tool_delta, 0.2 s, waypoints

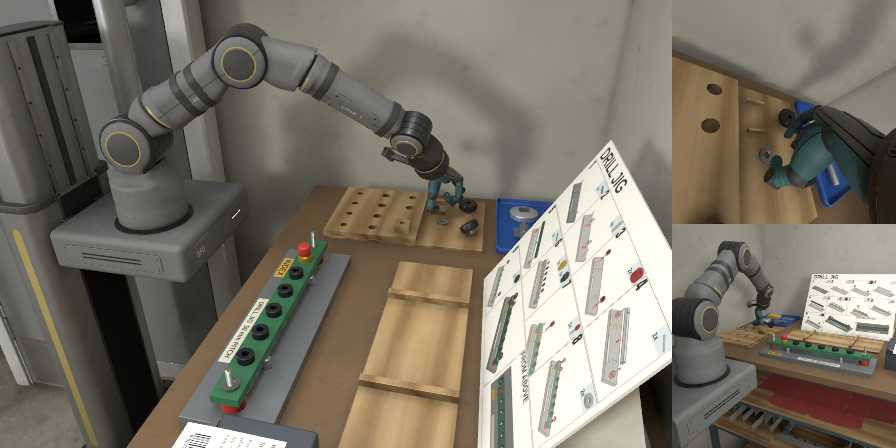R 203 498 964, 0 100 0, 84 0 54, 18, tips 13 18 91, 14 61 92, 6 36 62. Base. Camera 534, -2 48 88, 100 4 0

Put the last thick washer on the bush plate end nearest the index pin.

R500498514t500500500i500500500m500500500 B500500500
